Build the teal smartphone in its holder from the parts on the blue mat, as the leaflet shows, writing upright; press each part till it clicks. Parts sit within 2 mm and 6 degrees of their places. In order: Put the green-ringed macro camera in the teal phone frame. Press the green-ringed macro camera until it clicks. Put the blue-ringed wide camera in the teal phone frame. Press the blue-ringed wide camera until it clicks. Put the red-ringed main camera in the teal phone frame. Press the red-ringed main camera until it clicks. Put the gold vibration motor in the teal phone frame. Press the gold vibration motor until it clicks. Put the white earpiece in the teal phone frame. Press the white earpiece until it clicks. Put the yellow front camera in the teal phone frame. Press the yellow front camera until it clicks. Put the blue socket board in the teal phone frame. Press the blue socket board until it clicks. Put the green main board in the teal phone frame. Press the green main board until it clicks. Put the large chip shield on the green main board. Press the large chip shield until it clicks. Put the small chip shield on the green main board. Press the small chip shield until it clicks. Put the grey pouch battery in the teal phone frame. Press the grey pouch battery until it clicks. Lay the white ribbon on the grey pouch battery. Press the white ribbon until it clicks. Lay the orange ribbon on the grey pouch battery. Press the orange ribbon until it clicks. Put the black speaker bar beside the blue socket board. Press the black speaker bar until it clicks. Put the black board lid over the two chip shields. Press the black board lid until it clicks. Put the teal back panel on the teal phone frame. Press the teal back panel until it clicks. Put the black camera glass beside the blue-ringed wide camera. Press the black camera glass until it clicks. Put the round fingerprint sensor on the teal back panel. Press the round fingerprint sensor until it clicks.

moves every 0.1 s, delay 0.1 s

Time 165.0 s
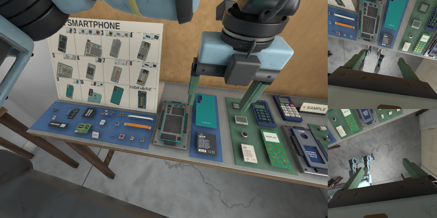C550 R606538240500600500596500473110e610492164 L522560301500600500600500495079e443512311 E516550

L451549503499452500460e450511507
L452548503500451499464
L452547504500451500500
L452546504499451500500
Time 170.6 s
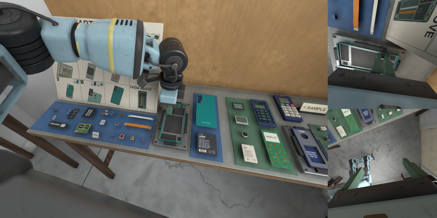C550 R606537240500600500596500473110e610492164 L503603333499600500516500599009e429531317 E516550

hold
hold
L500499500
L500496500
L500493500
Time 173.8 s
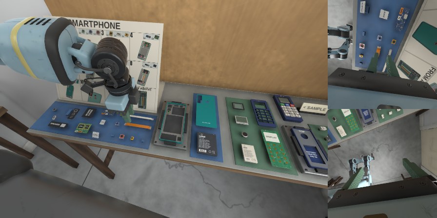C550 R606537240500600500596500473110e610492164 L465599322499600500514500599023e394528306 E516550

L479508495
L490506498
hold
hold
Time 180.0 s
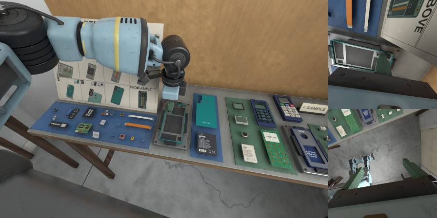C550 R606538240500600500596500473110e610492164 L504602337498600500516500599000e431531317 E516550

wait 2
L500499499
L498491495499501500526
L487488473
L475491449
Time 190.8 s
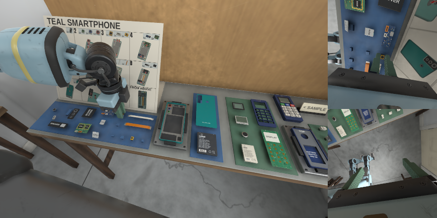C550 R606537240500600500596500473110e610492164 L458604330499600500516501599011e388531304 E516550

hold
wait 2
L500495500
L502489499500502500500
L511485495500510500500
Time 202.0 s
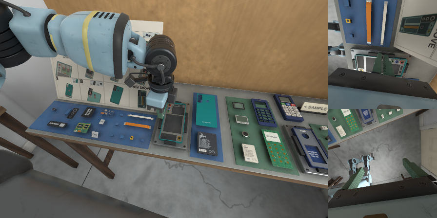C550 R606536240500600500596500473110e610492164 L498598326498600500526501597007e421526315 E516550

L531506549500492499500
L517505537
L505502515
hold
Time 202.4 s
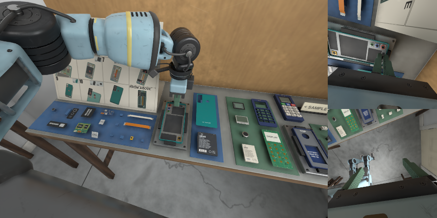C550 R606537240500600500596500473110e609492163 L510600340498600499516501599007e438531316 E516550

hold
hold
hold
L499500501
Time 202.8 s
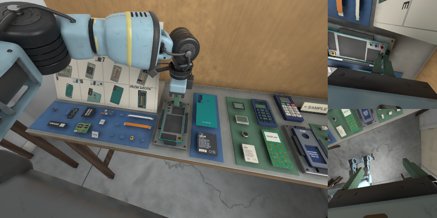C550 R606537240500600500596500473110e610492163 L509600341499600500516500599007e438531317 E516550

L499500501
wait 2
L500501500
L500502499500499501500
L500503499
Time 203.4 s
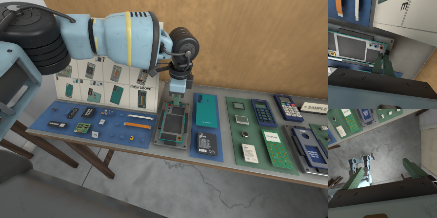C550 R606537240500600500596500473110e610492163 L509600341499600500516500599007e437531317 E516550

L500503500
hold
L500501500500500500510
L500500500500500500506
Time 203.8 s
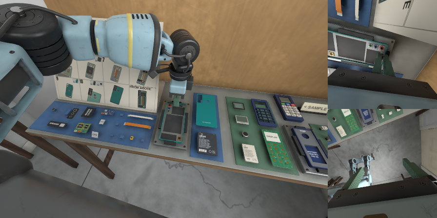C550 R606537240500600500596500473110e610492163 L509601341498600500515500599007e438531317 E516550

hold
hold
hold
L500498500
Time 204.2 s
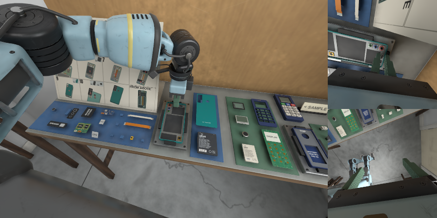C550 R606537240500600500596500473110e610492163 L509601341498600500515500599013e438531317 E516550

L500496500
hold
hold
hold
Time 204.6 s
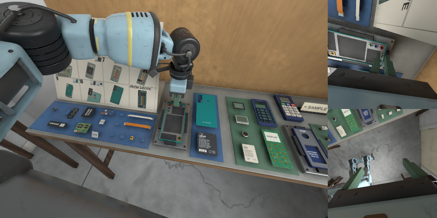C550 R606537240500600500596500473110e610492163 L509600341498600500515500599013e438531317 E516550

hold
hold
L500500499
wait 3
L500500497500500500488
L499500495
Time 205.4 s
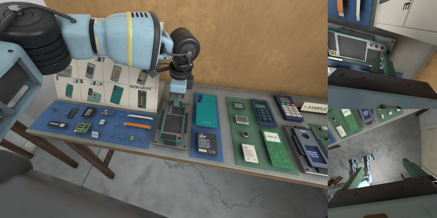C550 R606537240500600500596500473110e610492163 L509600340498600500515500599009e438531317 E516550

L499502496
L500503498
L501504499
L500504500
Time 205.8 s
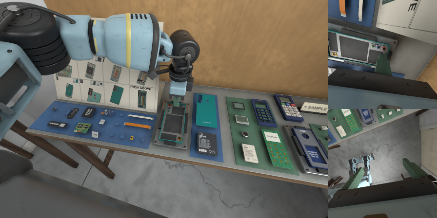C550 R606537240500600500596500473110e610492163 L509601339498600500515500599000e437531317 E516550

L500505500
L500505500
L500507500
L500508500
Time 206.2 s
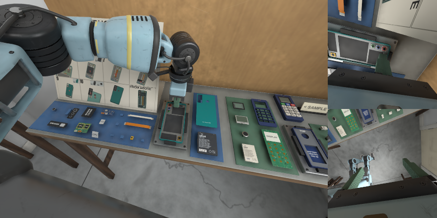C550 R606537240500600500596500473110e610492164 L509601339498600500515500599000e438532317 E516550

hold
hold
L500511500
L500513500
hold
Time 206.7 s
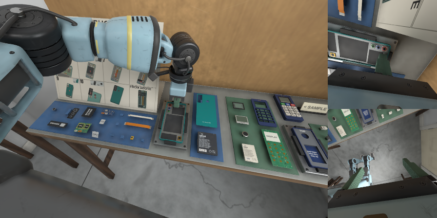C550 R606537240500600501596500473110e610492164 L509602340498600501515500599000e438532317 E516550

L500513500
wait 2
L500516500e501504500
L500518500
L500519500
hold
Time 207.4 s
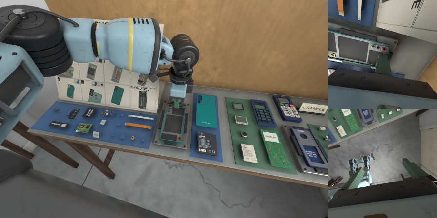C550 R606538240500600501596500473110e610493164 L510603340498600501515499599000e438532318 E516550

hold
L499509500
L500502500
L500500500
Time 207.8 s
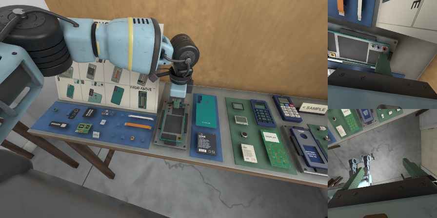C550 R606538240500600500596500473110e610492164 L509603339498600500515500599000e438532317 E516550

L501500500
hold
L500501501
L498501501
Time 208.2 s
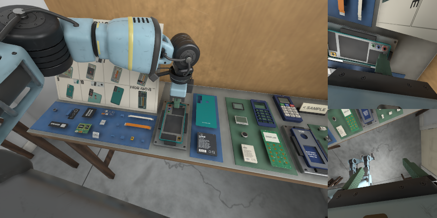C550 R606538240500600500596500473110e610492164 L510603340498600500515500599000e438532317 E516550

L498500500
L499500499
L500501498
L501504499
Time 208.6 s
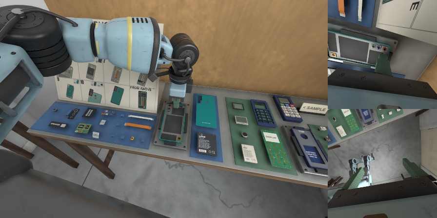C550 R606538240500600500596500473110e610492164 L509603339498600500515500599000e438532317 E516550

L501508501
L501511501
L501514501
L500516501
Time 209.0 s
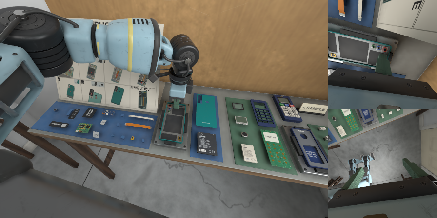C550 R606538240500600501596500473110e610493164 L509603340498600500515500599000e438533318 E516550

L500517501
hold
L501517501
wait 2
L500502501
L498488497499500500522
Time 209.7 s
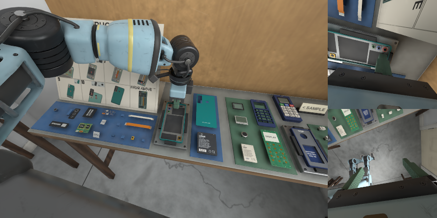C550 R606538240500600500596500473110e610493164 L509603340498600500515500599000e438533317 E516550

L488485478
L475488457e467483497
L463495455
L458499466
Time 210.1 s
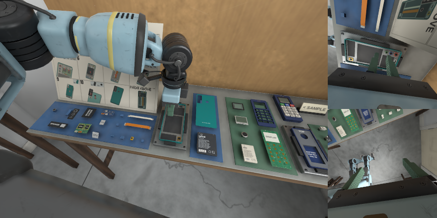C550 R606537240500600500596500473110e610492164 L500598326498600500515500599022e426527316 E516550

L456500473
L454500473
L457500471e457496487
L462501471500500500500
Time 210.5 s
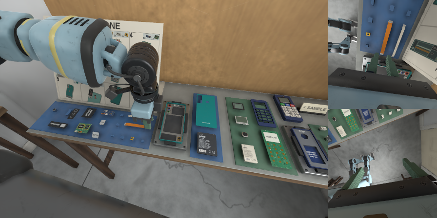C550 R606537240500600500596500473110e610492163 L483598315499600500515500599022e411526313 E516550

L472506476
L482509484
L492508492
L498503498
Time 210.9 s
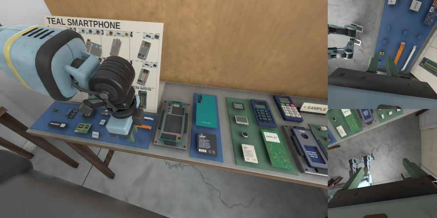C550 R606537240500600500596500473110e610492163 L473601306499600500515500599022e398527308 E516550

hold
hold
L500504500500501500500
L500507500500502499500
L500508500
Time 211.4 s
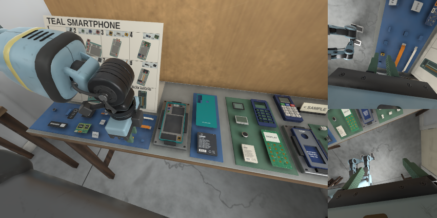C550 R606537240500600500596500473110e610492164 L473602306499600500516500599022e398528308 E516550

L499506500
L500504500
L500502500
hold
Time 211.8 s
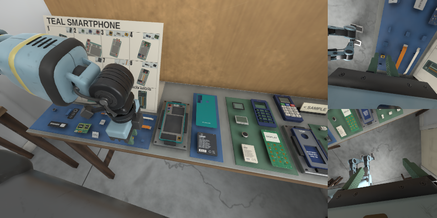C550 R606537240500600500596500473110e610492164 L472604306499600500517500599022e398529308 E516550

L500500500500500500494
L500500500
L500500500500500500494
hold
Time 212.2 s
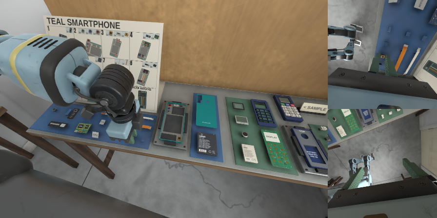C550 R606537240500600500596500473110e610492164 L472604306499600500517500599011e398529308 E516550

L500500500500500500497
hold
hold
L500494500
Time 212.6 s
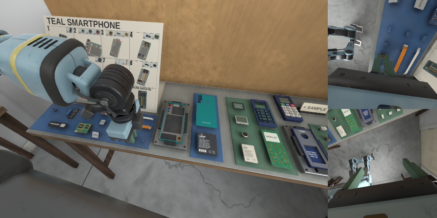C550 R606537240500600500596500473110e610492164 L472604306499600500517500599010e398529308 E516550

L501489501500502500500
L509486507500509500500
L518486515500519500500e519492506
L530491524500531501500e530494511
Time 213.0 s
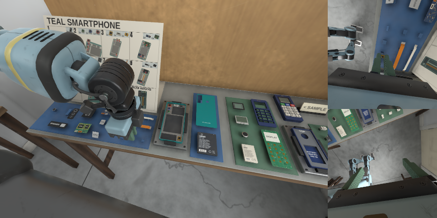C550 R606537240500600500596500473110e610492164 L475600308499600500526500597010e401526309 E516550

L538497530500540500500e539499513
L542501532500545500500
L543499531500546500500
L542500528500546500500
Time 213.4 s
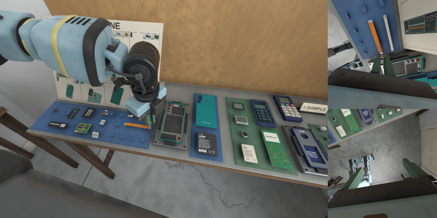C550 R606537240500600500596500473110e610492164 L489598319499600500570501572010e414527314 E516550

L540500524500545500500
L536501519500542500500e537504503
L533501517500538500500
L526504523501528500500
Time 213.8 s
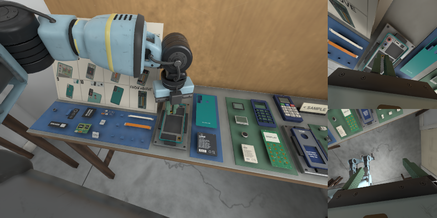C550 R606537240500600500596500473110e610492164 L508599330498600500600502507010e435531317 E516550

L519507529501518499500
L510506521500509499500
L503502508
L500500501501500500500
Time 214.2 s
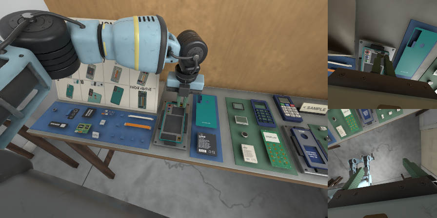C550 R606538240500600500596500473110e610492163 L514601339498600500599502484010e442534317 E516550

hold
hold
L499501500
L499502500
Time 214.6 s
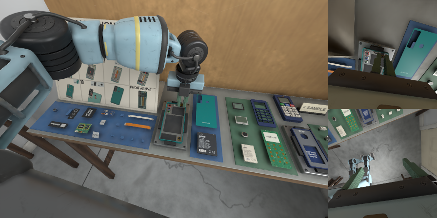C550 R606538240500600500596500473110e610492164 L514601339498600501599502484010e442534317 E516550

L499503500
hold
L500501500
L500501500500500500505
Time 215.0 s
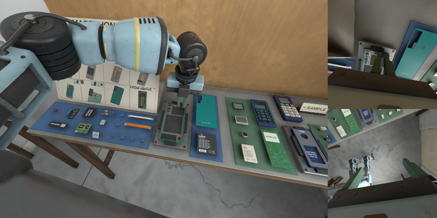C550 R606538240500600500596500473110e610492164 L514601339498600501599502484010e441534317 E516550

hold
L500500500
L500498500
L500496500
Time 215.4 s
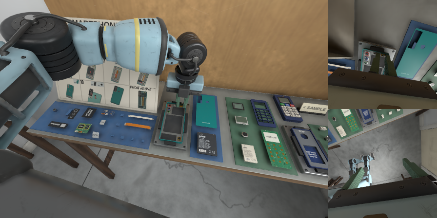C550 R606538240500600500596500473110e610492164 L514602339498600501599502484015e441534317 E516550

hold
hold
hold
L500500499500500500485
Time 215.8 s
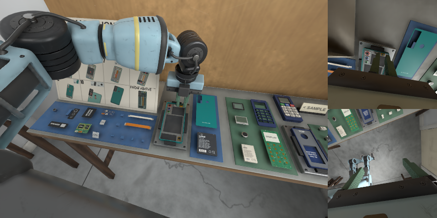C550 R606538240500600500596500473110e610492164 L514601339498600501599502484015e441534317 E516550

L500500498
L500502498
L500504499
L500505500
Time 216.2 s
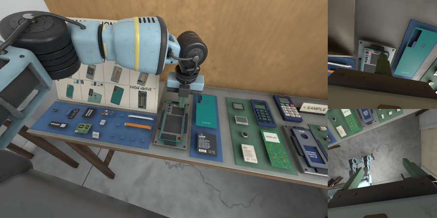C550 R606538240500600500596500473110e610492164 L514602339498600501599502484000e441534317 E516550

L500504500
L500504500
L500504500
L500506500
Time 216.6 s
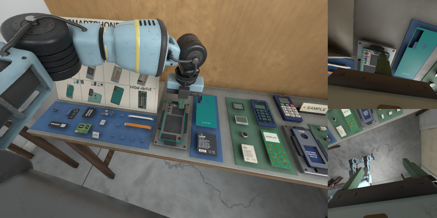C550 R606538240500600500596500473110e610492164 L514602339498600501599502484000e441535317 E516550

L500506500
L500506500500500500500
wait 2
L500497500
L497489496500500500540
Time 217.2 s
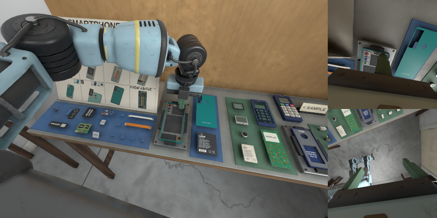C550 R606538240500600500596500473110e610492164 L514603339499600502599502484000e441535317 E516550

L485487478500500500540
L471492457500500500540e464487500
Re500500500 L460496458500500500540e455488498
L448498485e447495495
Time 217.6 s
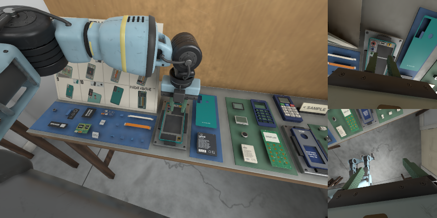C550 R606538240500600500596500473110e610493164 L506599327499600502599502484042e428530317 E516550

L439500510499500500500e440500491
L434500522e438501486
L434500521e442503482
L434500514e445504478
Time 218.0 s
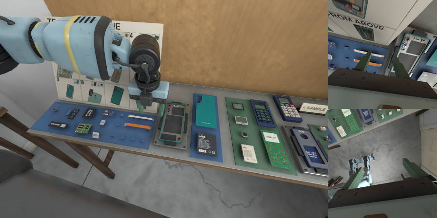C550 R606538240500600500596500473110e610492163 L483599329499600501599501484061e409530313 E516550

L436500508
L439500503
L448502500
L463507499
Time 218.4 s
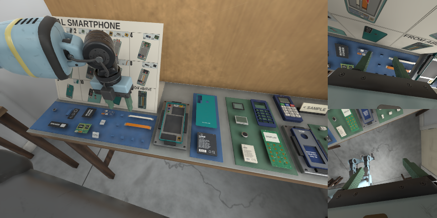C550 R606537240500600500596500473110e610492164 L453598333499600501599501484061e382533299 E516550

L478510498
L491507499
hold
hold
